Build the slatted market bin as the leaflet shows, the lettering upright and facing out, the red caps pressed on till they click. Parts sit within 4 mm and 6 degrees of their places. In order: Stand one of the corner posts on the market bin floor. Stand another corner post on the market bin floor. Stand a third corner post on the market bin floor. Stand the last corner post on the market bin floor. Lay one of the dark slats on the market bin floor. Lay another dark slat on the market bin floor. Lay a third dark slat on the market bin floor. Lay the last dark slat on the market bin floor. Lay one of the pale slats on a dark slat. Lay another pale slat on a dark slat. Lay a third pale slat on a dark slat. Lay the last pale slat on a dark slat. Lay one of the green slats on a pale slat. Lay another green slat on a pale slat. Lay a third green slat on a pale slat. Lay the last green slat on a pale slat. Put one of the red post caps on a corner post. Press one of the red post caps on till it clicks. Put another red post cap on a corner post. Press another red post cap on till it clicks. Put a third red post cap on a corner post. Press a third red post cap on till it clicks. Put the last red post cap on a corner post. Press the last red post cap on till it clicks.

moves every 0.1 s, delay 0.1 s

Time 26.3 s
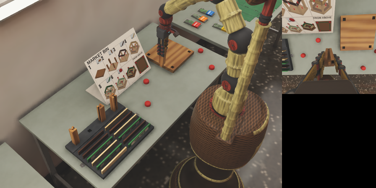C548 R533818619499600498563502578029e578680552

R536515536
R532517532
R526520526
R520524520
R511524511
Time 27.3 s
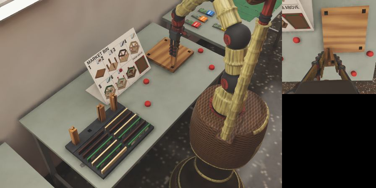C548 R547836634499600499563501578029e579690569

hold
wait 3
R500498497
R499498496
hold
hold
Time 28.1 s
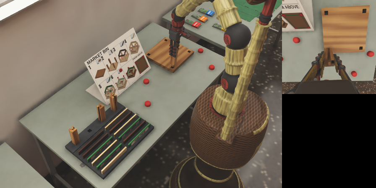C548 R547836633499600499563501578029e579690569

hold
hold
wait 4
R499499497501500499500
R497501496502500498500
R497503495502501498500
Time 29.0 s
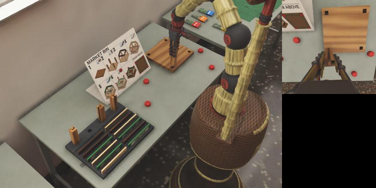C548 R546836633500600500563500578029e578690568

R499503497
R500504498
R500505499
R500508498
R500509497
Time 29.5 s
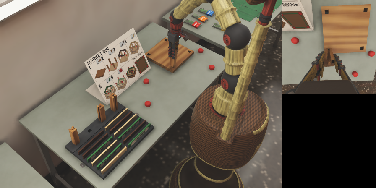C548 R545839632502600501564498577029e576692569

R501509497
R501508498
hold
R500500499
hold
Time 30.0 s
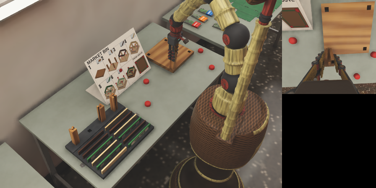C548 R546843632501600501564498577029e576694571

hold
R500500499501500500515
hold
hold
R500500499500500500500
hold
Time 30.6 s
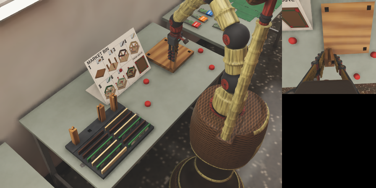C548 R545844632502600501564498577037e575694571

hold
R501491498
R501480498
R501469499
R501464499
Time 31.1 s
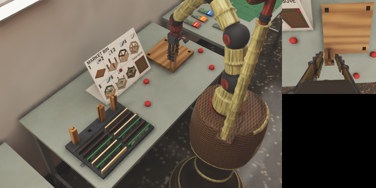C548 R545837632501600501564498577044e577690568

R500462497
R497459496
R489461488500500500506
R478467476
R468475465
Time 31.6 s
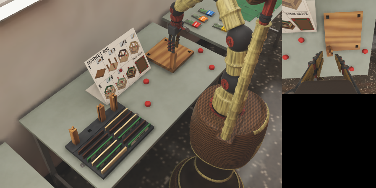C548 R543820629501600502564498577044e580682556

R462483458
R460490456
R459494456
R460497456
R460498456
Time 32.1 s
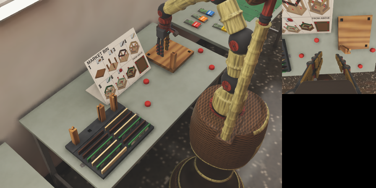C548 R521814606502600502564497577050e575678545

R460498456
R459499455498500501500
R459499456
R459499456
R459499457
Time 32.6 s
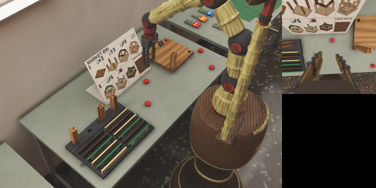C548 R502814586502600501564497577050e567679537

R459499456
R459499457
R460498457
R460498457499500502500
R460498457
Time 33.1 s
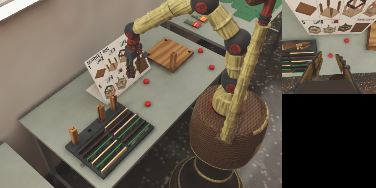C548 R481813563502600502564497577050e557681530

R460499457
R459499457
R459499458
R460498458
R460498458
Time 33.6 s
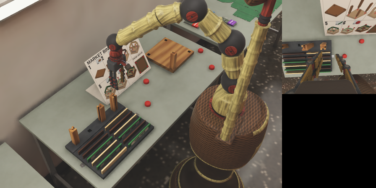C548 R460813541501600501564498577050e545687523

R460498457
R460498457
R461498457499501501500
R461498458
R461498458
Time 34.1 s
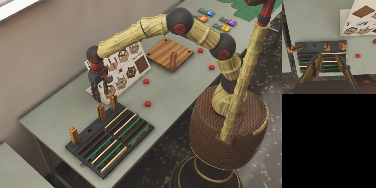C548 R436813517502600501564498576050e530696514

R461499458
R461500458
R462502459
R464505461499500502500
R468510466
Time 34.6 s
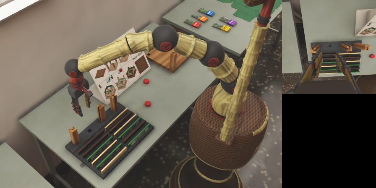C548 R416815495501600501564498576050e516712504

R474516472
R482519480
R491520489
R497516496
R501512500
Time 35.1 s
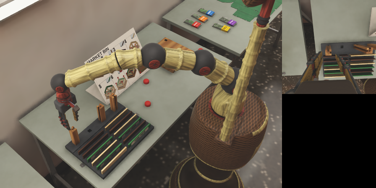C548 R407824486501600501564499576050e508725499

R502505501
hold
R502498500
hold
hold
hold
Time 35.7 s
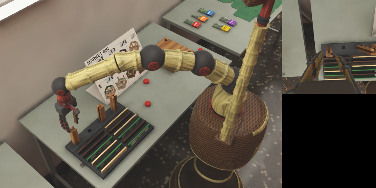C548 R407826486500600500564500576050e508725499

hold
hold
R503498502
hold
R503498502
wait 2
R502499500
R502506500
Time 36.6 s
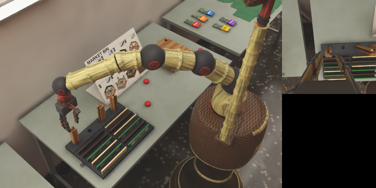C548 R407827486500600500564500576050e508725499

R502514500
R502521500
R502523500
R502525500
R502524500
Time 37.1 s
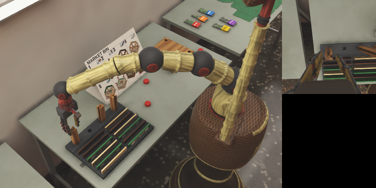C548 R407836486500600500564500576050e506730499

R502518500
R502513501
R502506501
hold
hold
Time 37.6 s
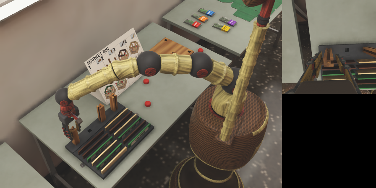C548 R407844486500600500564500576050e505734499

R502497500500500500468
hold
hold
hold
hold
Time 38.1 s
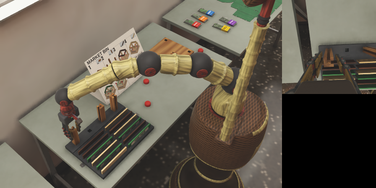C548 R407844486500600500564500576043e504734499

hold
hold
hold
hold
hold
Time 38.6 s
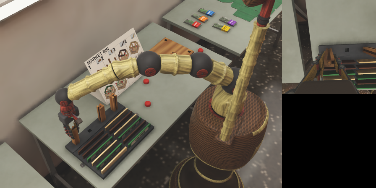C548 R407844486500600500564500576030e504734499

R502496501
R502488501
R502478501
R502471500
R503469500
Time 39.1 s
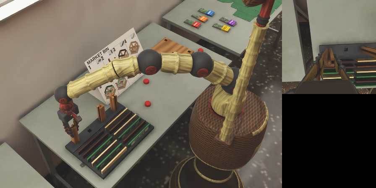C548 R407838486500600500564500576029e506730499

R502462500
R501455501
R502449501
R504447503
R510450514500503499500
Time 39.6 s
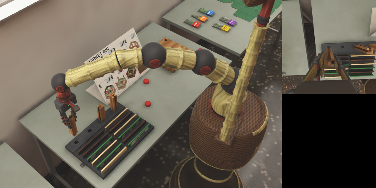C548 R407816486500600500564500576029e510720499

R517458527500507499500
R524468540499510500500
R528476547500511500500
R530483550500512499500
R530486550500513499500
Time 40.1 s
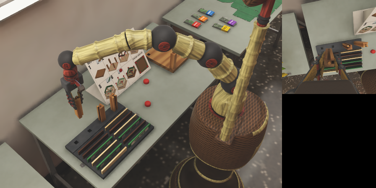C548 R418801506500600500576500565029e521704509

R530489550500513499500
R530490551501513500500
R531491552501513500500
R530490552501513500500
R531490552500513499500
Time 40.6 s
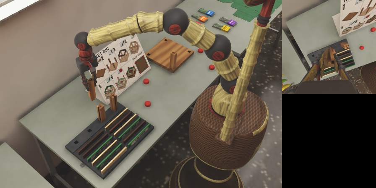C548 R434796535500600500590500543029e533693521

R530490551500513499500
R530491551501513499500
R530491551501513500500
R531491551501513500500
R531490552500513500500
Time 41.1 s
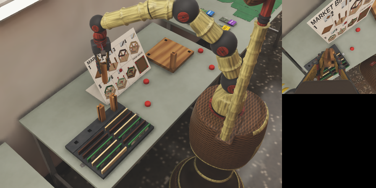C548 R448793558500600500597500523029e544687530

R531490552500512499500
R530490552501512499500
R530491551501513499500
R530491551501513500500
R531490551501513500500
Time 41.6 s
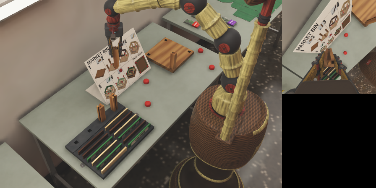C548 R462789585500600499600500501029e551684540

R531490551501513500500
R531491551500513500500
R530491551500513500500
R530492552500513499500
R530491552501513499500
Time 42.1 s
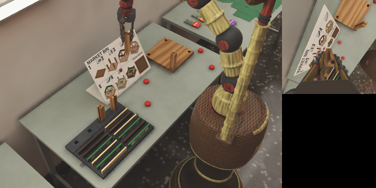C548 R479784614500600499597499475029e557684550

R531491551501513500500
R531490550501512500500
R530491550501513500500
R530492551501513499500
R530494551501513499500
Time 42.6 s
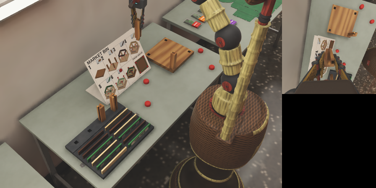C548 R492781638500600499590499456029e561687562

R529496550501513500500
R527500545501512500500
R525505539501510500500
R520513531501508500500
R515523523501506500500
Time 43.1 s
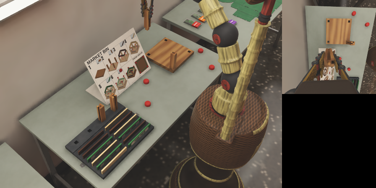C548 R506785662500600499579499438029e564694575

R507531512
R502536503
R500539498
R500540497500501500500
R501539498
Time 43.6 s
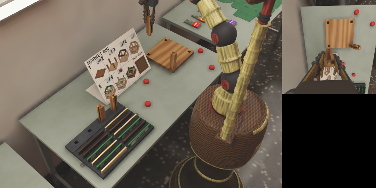C548 R507805664501600499577499436029e562701580

R501539499
R501539498
R500539498
R500538498
R500537498
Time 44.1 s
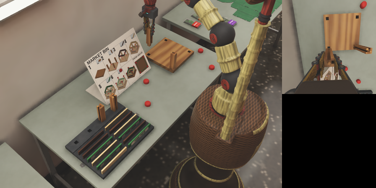C548 R507824664501600499577499436029e559709585

R501531498
R501524498
R501515498
R500508499
R500502499
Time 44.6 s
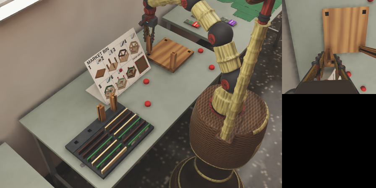C548 R507836664501600499577499436029e557714588

Re496502504
hold
hold
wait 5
R500499497
R499501496500499499500
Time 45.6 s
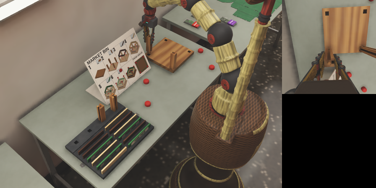C548 R507837664500600499577499436029e557714588

R499503497
R499504498
R500504499
R501504499
R501506499
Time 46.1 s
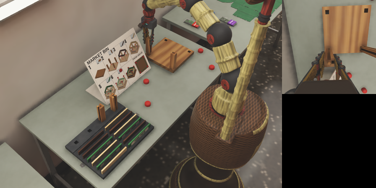C548 R506839664501600499578498437029e556716588

R500509498
R500510498
R500507498
R501502499
hold
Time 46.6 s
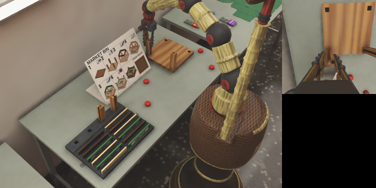C548 R506844664502600499578498437029e555718589

hold
R500499499500500500515
hold
R500499498
hold
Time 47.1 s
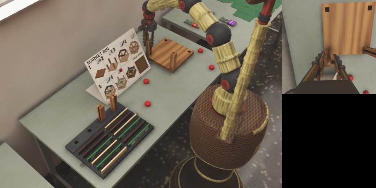C548 R506844664501600499578498437030e555718590

hold
hold
hold
hold
R501491499
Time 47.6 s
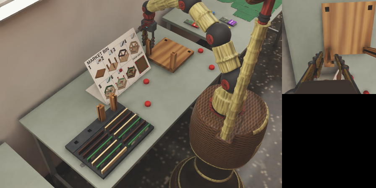C548 R506844664501600499578498437044e555718590

R501480499
R500469499
R500464498
R500460498
R501455499
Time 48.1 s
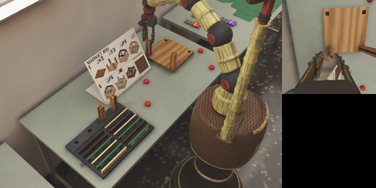C548 R506828664501600499578499437044e557711586

R501450499
R501444498
R499445494
R495452489
R489465476500500499506
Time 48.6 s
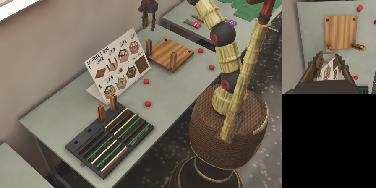C548 R506805662501600499578499437044e561700579

R481477461
R476487449500500500500
R475494445
R475499446
R475503446
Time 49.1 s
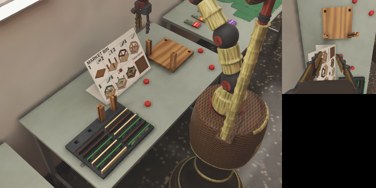C548 R493799636501600500578499437050e559691565

R475505447
R475505446
R475505446499501501500
R475504445
R475505445
